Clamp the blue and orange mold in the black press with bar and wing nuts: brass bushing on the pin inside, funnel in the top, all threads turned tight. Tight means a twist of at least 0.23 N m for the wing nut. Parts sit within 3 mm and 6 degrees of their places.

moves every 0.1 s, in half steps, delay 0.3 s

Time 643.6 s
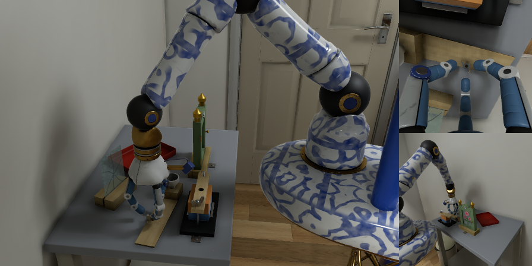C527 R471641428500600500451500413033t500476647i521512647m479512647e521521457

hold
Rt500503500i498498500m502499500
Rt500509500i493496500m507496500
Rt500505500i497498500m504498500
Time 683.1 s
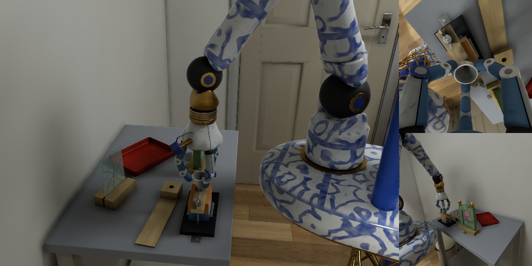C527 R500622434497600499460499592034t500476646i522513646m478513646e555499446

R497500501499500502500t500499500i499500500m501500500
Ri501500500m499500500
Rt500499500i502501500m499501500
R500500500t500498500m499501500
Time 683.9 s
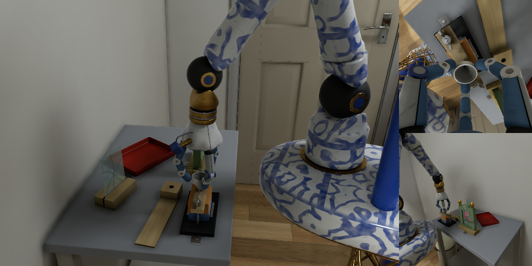C527 R499622434496600499460499592040t500473647i524514647m475514646e555499447

hold
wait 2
R500488500
R500476500500502500500t500503500i497498500m502498500
R501464498500506500500t500508500i492495500m507496500
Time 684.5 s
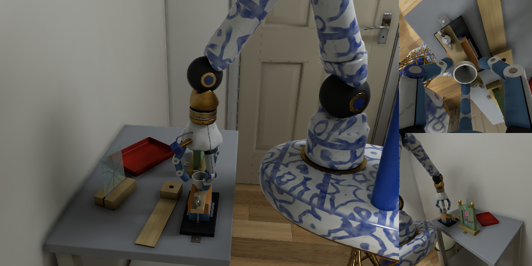C527 R499622434496600499460499592049t500468647i528516647m472516646e555499447

R499460493503512499500t500512500i489494500m510494500
R498470486503526497500t500512500i489494500m510494500
R495486478505542498500t500502499i497498499m503498499
R494502469507558499500t500505498i492495497m507496497
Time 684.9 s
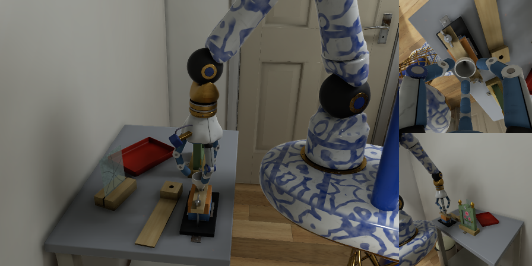C527 R500617434496600499463499593039t500473647i524514647m476514647e558498447

R494512464509570500500t500503500i498498500m503498500
R495520463511572500500t500504500i496498499m503498500
R494522464510570502500t500504498i494497497m505497498
R494522469509560504500t500499500i500500501m499500500
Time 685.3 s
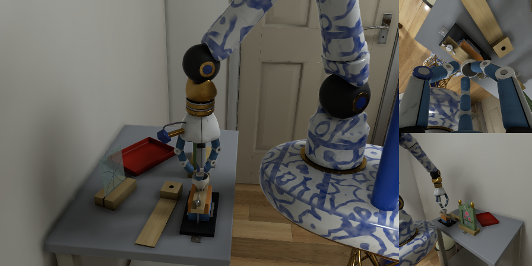C527 R499615429498600505495495600021t500481645i515509646m484509645e559498445

R495520476507548503500t500502499i498498499m503499499
R498514486505532502500t500498502i504502502m498501502
R498510490503520503500t500500501i499499499m501500500
R500506496501510503500t500499501i503502501m498501501
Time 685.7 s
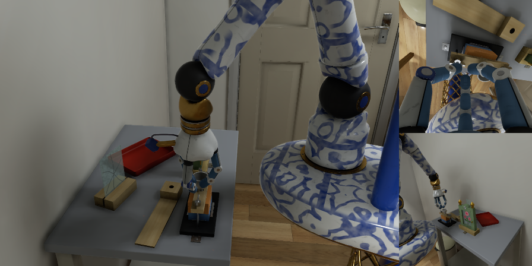C527 R497619422501599513540488591014t500484645i512507645m487507645e553501437

Rm499501501
hold
Ri501501501
R500500500
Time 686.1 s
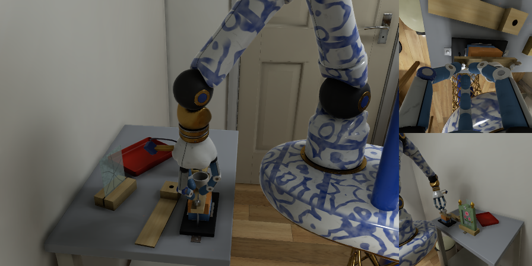C527 R497621420501599514552487584016t500484646i513507645m486508646e551503433

R501508503501496498500
R500516504499490497500
R498520504500478496500
R497518503500468496500
R497514503499456493500
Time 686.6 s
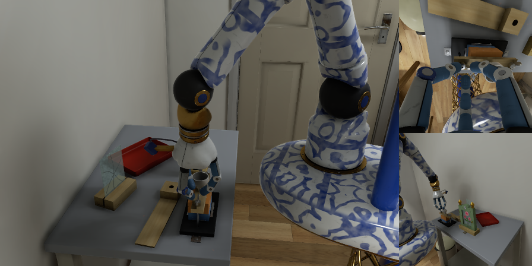C527 R497622421501599515552487585018t500484646i515509647m485509647e551503433

R497510501499448493500
R496504498499446493500
R497502497499446493500
R497502497499444493500
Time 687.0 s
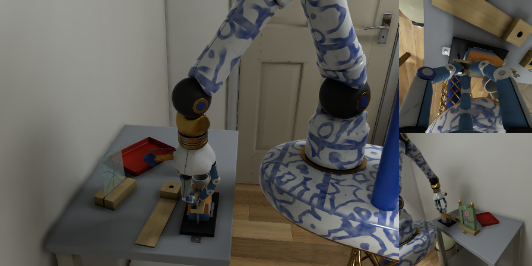C527 R497625421502599514531486594018t500484646i515509647m485509647e548504433

R497502497499444493500t500499501m504500499
R500502496500446491500
R502502496500446491500t500498501m509501498
R506504496500444491500t500497501m513503497
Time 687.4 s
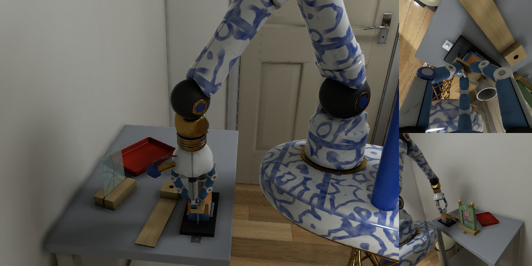C527 R496626420501599514492486599020t500484646i515509647m480508648e546505435

R508502497499442493500t500496501m517504497
R509502500499444493500m521505496
R508502501499450493500t500494502m522505495
R508502501499468493500m523505495
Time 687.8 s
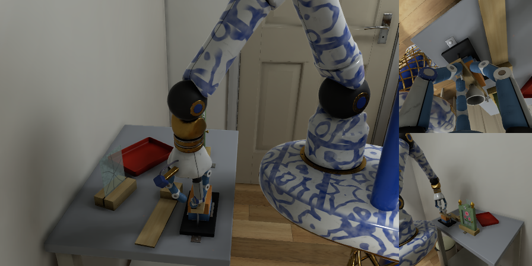C527 R495626419501599514455488589024t500486646i515509647m472504648e545505436

R505502502499486497500m522504494
R500502500t500496501m518502494
hold
R498502499500496500500
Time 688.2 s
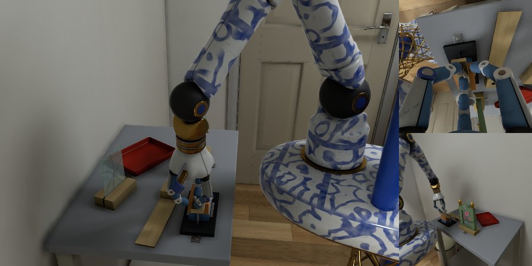C527 R496626419502599514429491570020t500483646i515509647m482508647e544505438

R499502497500478496500
R500502496499456493500
R501502494498434490500
R503502493499418488500
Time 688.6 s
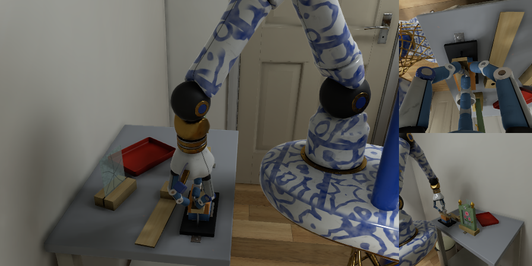C527 R496626419501599514427491568018t500482646i515509647m486509647e544505438

R505502494499400487500t500497502
R506502492498388484500
R508502492497384483500
R509502495497384483500t500499501
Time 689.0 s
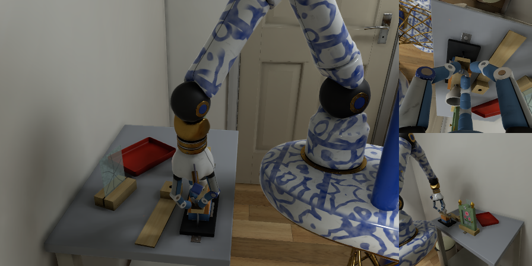C527 R497626418502599514406497533018t500482646i515509647m486509646e543505440

R510502498498382484500t500499500m512501495
R510502498498386484500m511501496
R509500500498396484500t500500499
R508500501499412487500m509502497
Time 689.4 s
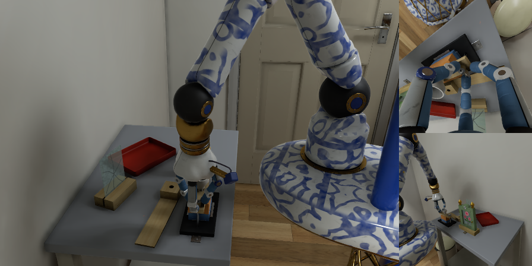C527 R498626417502599514411508455018t500481648i515509647m488509646e541505444

R508500501500434489500t500501500m508502498
R506500501500452491500m507502498
R506500501500474496500t500502499m506502499
hold
